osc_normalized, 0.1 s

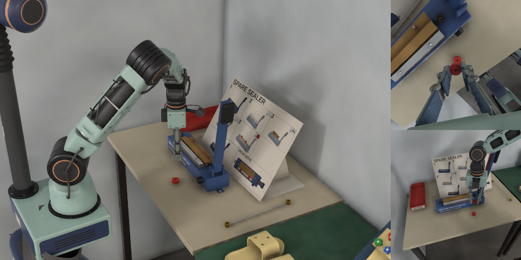R 448 145 926, 1 0 -100, -47 -88 -1, 24. Camera -348 -1347 1979, 44 75 -50, 87 -50 0

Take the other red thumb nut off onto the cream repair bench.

[-0.053, -0.048, -0.001, 0.000, -0.004, -0.273, 1.00]
